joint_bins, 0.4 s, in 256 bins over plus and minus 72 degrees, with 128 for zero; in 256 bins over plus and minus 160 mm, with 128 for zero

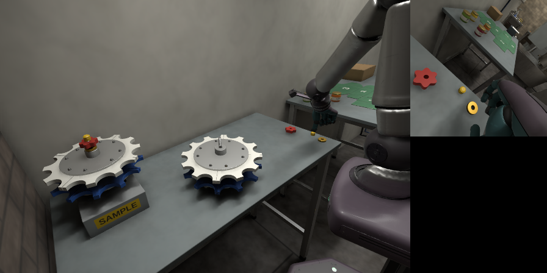R joints 34 13 -7 129 -62 34 110, 280 -301 918, -1 1 -100, -15 -99 0, 27, tips 16 17 107, 16 76 107, 6 43 74, -10 40 67, -22 39 59. Torso joints 645. Base. Camera 128 619 1374, 57 -67 -48, -79 -61 -8

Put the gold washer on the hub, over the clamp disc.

135 130 129 126 126 125 126 73 128 128 128 128 128 128 128 128 128 128 128 128 128 128 128 128 128 128 128
